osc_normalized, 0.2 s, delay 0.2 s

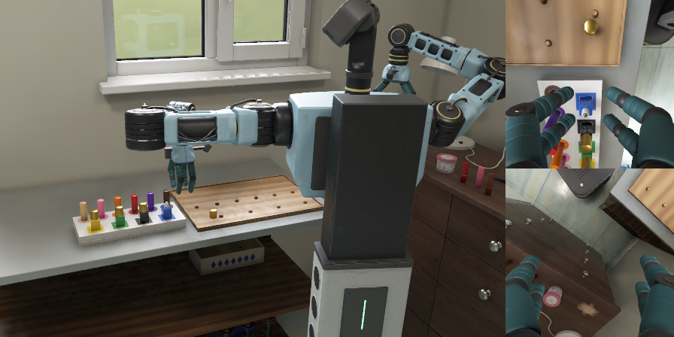R 422 -240 1121, 0 0 -100, 57 82 0, 112, tips 19 -66 131, 19 66 131, -19 66 131, -19 -66 131. L 298 429 910, -2 1 -100, -95 -30 1, 35, tips 19 26 131, 19 -26 131, -19 -26 131, -19 25 130. Base. Camera -1201 407 1552, 92 -12 -36, -11 -99 3

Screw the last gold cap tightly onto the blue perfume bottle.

[0.000, -0.002, 0.000, 0.000, 0.000, 0.000, -1.00, 0.000, 0.000, 0.000, 0.000, 0.000, 0.000, 0.000, 0.000, 0.000, 0.000, 0.000, 0.000, 0.014, -0.174, -0.035, 0.008, 0.008, 0.634, 0.36, 0.000, 0.000, 0.000, 0.000, 0.000, 0.000, 0.000, 0.000, 0.000, 0.000, 0.000, 0.000, 0.000, 0.000, 0.000]
